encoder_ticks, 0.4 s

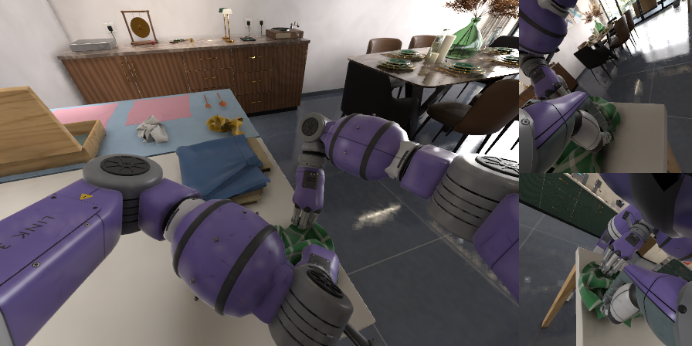R joints 107 19 -88 60 113 -107 -126, 488 -92 833, -7 2 -100, -98 18 7, 0, tips 14 46 121, 17 58 125, 4 55 123, -13 53 122. L joints 104 10 -106 127 28 -92 99, 347 -99 815, 3 -1 -100, -92 38 -3, 0, tips 14 -43 122, 17 -58 124, 4 -57 124, -13 -54 122. Torso joints 371. Base. Head 4 42. Camera 187 6 1257, 74 5 -67, 7 -100 0
3270,2262,1051,2727,3333,828,619,0,14,46,121,17,58,125,4,55,123,-13,53,122,3235,2158,847,3498,2362,1001,3177,0,14,-43,122,17,-58,124,4,-57,124,-13,-54,122,371,0,0,2048,2094,2526

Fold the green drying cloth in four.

3269,2262,1051,2725,3332,829,618,0,19,73,105,19,37,116,4,48,120,-13,54,122,3259,2160,862,3506,2387,997,3173,0,19,-72,106,20,-39,116,5,-48,120,-13,-54,122,372,0,0,2048,2094,2526
